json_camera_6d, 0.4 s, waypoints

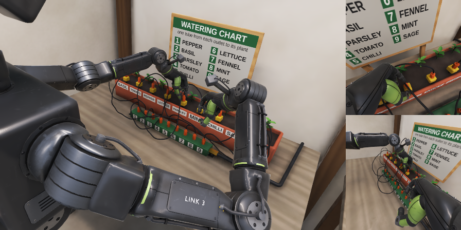R 87 9 781, -51 69 52, 0 -60 80, 26, tips 16 19 107, 16 75 108, 6 43 74, -10 40 66, -21 39 60. L 46 -88 1067, 20 95 25, -57 33 -75, 15, tips 15 -26 124, 16 -68 126, 7 -44 70, -10 -41 64, -22 -40 57. Base. Camera 664, 8 -83 -56
{"right": {"position": [0.087, 0.009, 0.781], "rotation": [-0.861, -0.407, -0.305, 0.003, -0.603, 0.797], "gripper": 0.026, "thumb": [0.016, 0.019, 0.107], "index": [0.016, 0.075, 0.108], "middle": [0.006, 0.043, 0.074], "ring": [-0.010, 0.040, 0.066], "little": [-0.021, 0.039, 0.060]}, "left": {"position": [0.046, -0.088, 1.067], "rotation": [0.792, -0.009, -0.610, -0.575, 0.325, -0.751], "gripper": 0.015, "thumb": [0.015, -0.026, 0.124], "index": [0.016, -0.068, 0.126], "middle": [0.007, -0.044, 0.070], "ring": [-0.010, -0.041, 0.064], "little": [-0.022, -0.040, 0.057]}, "base": [0.000, 0.000, 0.000]}

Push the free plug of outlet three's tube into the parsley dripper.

{"right": {"position": [0.087, 0.010, 0.781], "rotation": [-0.861, -0.407, -0.305, 0.003, -0.603, 0.797], "gripper": 0.026, "thumb": [0.016, 0.019, 0.107], "index": [0.016, 0.075, 0.108], "middle": [0.006, 0.043, 0.074], "ring": [-0.010, 0.040, 0.066], "little": [-0.021, 0.039, 0.059]}, "left": {"position": [0.023, -0.130, 1.049], "rotation": [0.808, 0.051, -0.586, -0.568, 0.328, -0.755], "gripper": 0.022, "thumb": [0.015, -0.021, 0.124], "index": [0.015, -0.073, 0.125], "middle": [0.007, -0.044, 0.074], "ring": [-0.010, -0.040, 0.065], "little": [-0.021, -0.040, 0.058]}, "base": [0.000, 0.000, 0.000]}
